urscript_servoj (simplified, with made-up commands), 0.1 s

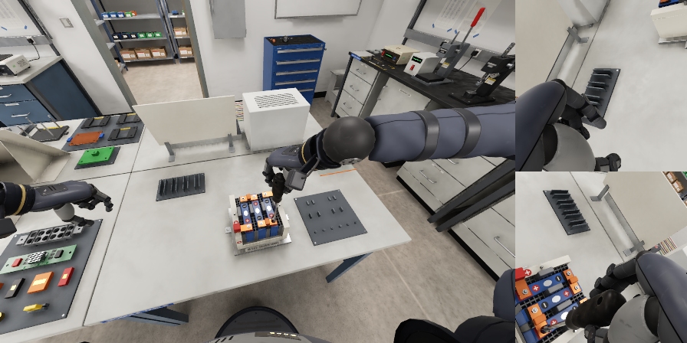R joints 108 48 -103 134 71 -57 52, 416 -74 303, 1 0 -100, 74 67 0, 25, tips 13 25 124, 24 66 125, 6 65 125, -10 41 57, -22 41 52. L joints 110 105 -112 122 97 -56 -21, 390 401 243, 0 0 -100, -82 57 0, 19, tips 15 -23 125, 16 -70 125, 6 -43 74, -10 -40 66, -21 -39 59. Torso joints 864. Base. Camera 129 -4 674, 67 -4 -74, -5 -100 0
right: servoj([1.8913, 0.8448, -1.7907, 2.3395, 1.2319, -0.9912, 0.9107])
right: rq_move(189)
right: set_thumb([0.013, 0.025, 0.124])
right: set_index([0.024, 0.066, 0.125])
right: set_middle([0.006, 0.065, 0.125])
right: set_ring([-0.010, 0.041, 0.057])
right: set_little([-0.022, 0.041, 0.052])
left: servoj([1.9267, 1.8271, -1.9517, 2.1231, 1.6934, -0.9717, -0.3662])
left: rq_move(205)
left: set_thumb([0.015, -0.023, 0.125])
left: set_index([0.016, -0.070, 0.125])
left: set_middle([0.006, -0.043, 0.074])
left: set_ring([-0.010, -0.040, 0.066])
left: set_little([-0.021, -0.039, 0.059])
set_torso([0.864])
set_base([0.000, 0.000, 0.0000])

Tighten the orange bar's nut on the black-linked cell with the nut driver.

right: servoj([1.8935, 0.8083, -1.7808, 2.3632, 1.1635, -1.0868, 1.1108])
right: rq_move(228)
right: set_thumb([0.018, 0.047, 0.117])
right: set_index([0.022, 0.053, 0.121])
right: set_middle([0.005, 0.055, 0.121])
right: set_ring([-0.011, 0.043, 0.056])
right: set_little([-0.022, 0.042, 0.051])
left: servoj([1.9265, 1.8274, -1.9522, 2.1223, 1.6940, -0.9711, -0.3677])
left: rq_move(206)
left: set_thumb([0.016, -0.023, 0.125])
left: set_index([0.015, -0.070, 0.125])
left: set_middle([0.006, -0.044, 0.074])
